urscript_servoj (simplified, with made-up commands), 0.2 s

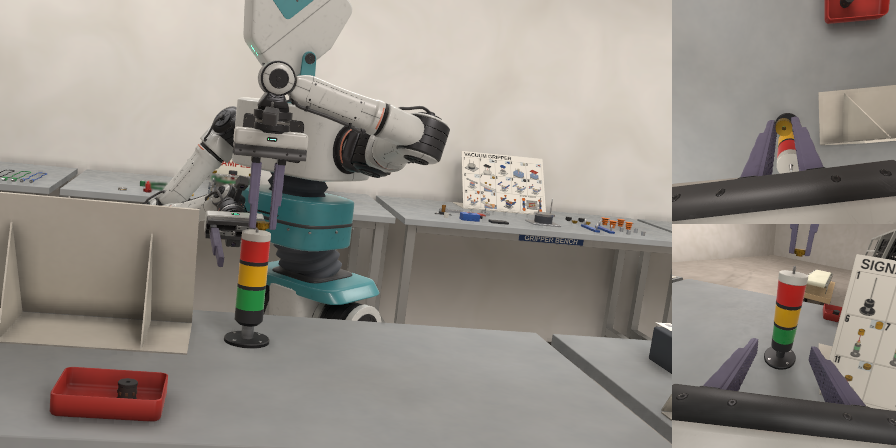R joints 32 21 -77 130 -2 -53 40, 344 155 135, 50 80 -34, 85 -53 0, 80. L joints 108 57 -90 93 -80 105 89, 470 335 258, 1 0 -100, 79 -61 0, 25. Torso joints 352. Base. Camera 1518 1425 514, -74 -65 -16, -67 74 11
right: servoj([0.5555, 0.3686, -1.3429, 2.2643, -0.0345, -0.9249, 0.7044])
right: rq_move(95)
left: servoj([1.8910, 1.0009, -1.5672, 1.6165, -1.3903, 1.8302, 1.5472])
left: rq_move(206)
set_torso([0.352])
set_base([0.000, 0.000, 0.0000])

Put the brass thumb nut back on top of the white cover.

right: servoj([0.5548, 0.3785, -1.3406, 2.2775, -0.0323, -0.9287, 0.7038])
left: servoj([1.9507, 0.9981, -1.6021, 1.7270, -1.3195, 1.8196, 2.0845])
left: rq_move(252)
set_base([0.000, 0.000, 0.0005])
